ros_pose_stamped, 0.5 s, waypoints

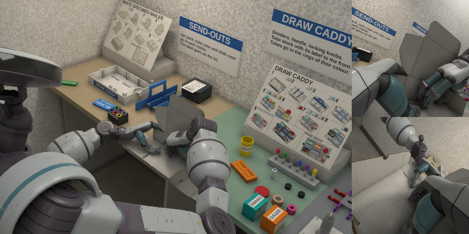R 786 58 877, 28 3 -96, -17 99 -2, 69, tips 22 13 153, 30 102 155, 6 103 154. L 787 161 882, 23 -89 -40, -91 -5 -42, 59, tips 24 -19 153, 30 -100 154, 6 -98 155. Base. Camera -224 -779 1963, 63 54 -56, 69 -72 7
right_pose: {position: {x: 0.7861, y: 0.0579, z: 0.8769}, orientation: {x: -0.083, y: 0.986, z: 0.003, w: 0.144}}
right_gripper: {position: 0.0686}
right_thumb: {thumb_x: 0.0217, thumb_y: 0.0135, thumb_z: 0.1533}
right_index: {index_x: 0.0297, index_y: 0.1024, index_z: 0.1548}
right_middle: {middle_x: 0.0058, middle_y: 0.1026, middle_z: 0.1543}
left_pose: {position: {x: 0.7865, y: 0.1614, z: 0.8823}, orientation: {x: 0.522, y: -0.652, z: 0.502, w: 0.223}}
left_gripper: {position: 0.0593}
left_thumb: {thumb_x: 0.0241, thumb_y: -0.0194, thumb_z: 0.1534}
left_index: {index_x: 0.0304, index_y: -0.1001, index_z: 0.1545}
left_middle: {middle_x: 0.0060, middle_y: -0.0982, middle_z: 0.1548}
base: {forward: 0.0000, left: 0.0000, turn_left: 0.000}

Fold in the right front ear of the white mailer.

right_pose: {position: {x: 0.7877, y: 0.0569, z: 0.8714}, orientation: {x: -0.081, y: 0.986, z: -0.006, w: 0.145}}
right_gripper: {position: 0.0685}
right_thumb: {thumb_x: 0.0201, thumb_y: 0.0140, thumb_z: 0.1533}
right_index: {index_x: 0.0296, index_y: 0.1035, index_z: 0.1548}
right_middle: {middle_x: 0.0058, middle_y: 0.1024, middle_z: 0.1542}
left_pose: {position: {x: 0.7863, y: 0.1605, z: 0.8702}, orientation: {x: 0.522, y: -0.655, z: 0.500, w: 0.220}}
left_gripper: {position: 0.0626}
left_thumb: {thumb_x: 0.0167, thumb_y: -0.0142, thumb_z: 0.1521}
left_index: {index_x: 0.0300, index_y: -0.0975, index_z: 0.1544}
left_middle: {middle_x: 0.0060, middle_y: -0.0984, middle_z: 0.1548}
base: {forward: 0.0000, left: 0.0001, turn_left: 0.000}
